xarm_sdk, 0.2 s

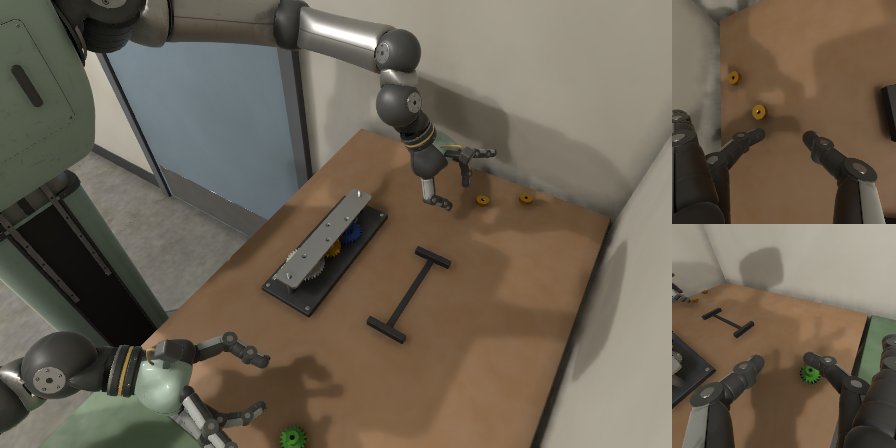R 547 -25 957, 75 54 -39, 58 -81 0, 44, tips 0 -32 145, 23 102 129, 0 30 147, -23 102 129. L 617 493 914, 48 24 -85, -16 -92 -35, 42, tips 0 31 145, 23 -101 130, 0 -29 147, -23 -98 133. Base. Camera 783 -139 1527, -39 53 -75, 83 55 -5
right.set_servo_cartesian([547.0, -25.3, 957.0, -179.7, -67.3, 35.2])
right.set_gripper_position(296)
right.move_thumb(0.0, -31.7, 144.9)
right.move_index(23.0, 102.2, 129.1)
right.move_middle(0.0, 30.0, 146.7)
right.move_ring(-23.0, 102.4, 129.3)
left.set_servo_cartesian([617.3, 492.9, 914.4, -157.5, -23.6, -19.4])
left.set_gripper_position(285)
left.move_thumb(0.0, 30.9, 145.0)
left.move_index(23.0, -101.3, 130.4)
left.move_middle(0.0, -29.1, 146.8)
left.move_ring(-23.0, -98.0, 133.2)
base.move(0.0, 0.0, 0.0)

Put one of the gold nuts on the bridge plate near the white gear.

right.set_servo_cartesian([546.9, -25.4, 957.2, -179.7, -67.3, 35.2])
right.set_gripper_position(302)
right.move_thumb(0.0, -32.1, 145.2)
right.move_middle(0.0, 30.3, 146.8)
right.move_ring(-23.0, 102.3, 129.0)
left.set_servo_cartesian([621.6, 498.0, 914.1, -158.9, -26.3, -14.3])
left.set_gripper_position(286)
left.move_thumb(0.0, 30.8, 145.2)
left.move_index(23.0, -103.3, 129.2)
left.move_middle(0.0, -29.4, 147.2)
left.move_ring(-23.0, -102.0, 129.2)
base.move(0.1, 0.1, 0.0)
